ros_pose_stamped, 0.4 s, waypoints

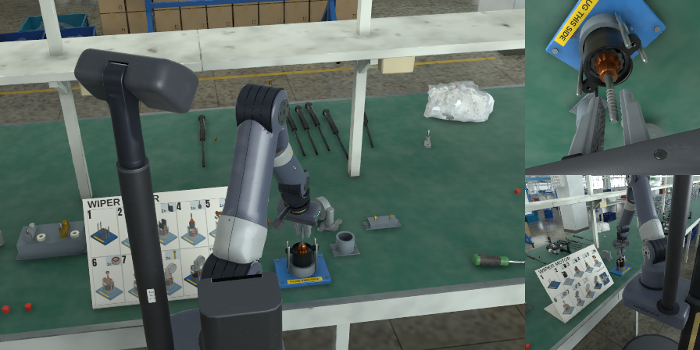R 432 -229 149, 28 -18 -94, 53 85 -1, 18. Base. Camera -937 54 1200, 84 -11 -53, -14 -99 -2
pose: {position: {x: 0.4321, y: -0.2294, z: 0.1487}, orientation: {x: 0.269, y: 0.948, z: -0.049, w: 0.162}}
gripper: {position: 0.0184}
base: {forward: 0.0000, left: 0.0000, turn_left: 0.000}

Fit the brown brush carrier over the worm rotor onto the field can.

pose: {position: {x: 0.4321, y: -0.2287, z: 0.1563}, orientation: {x: 0.269, y: 0.948, z: -0.051, w: 0.162}}
base: {forward: 0.0001, left: 0.0002, turn_left: 0.000}
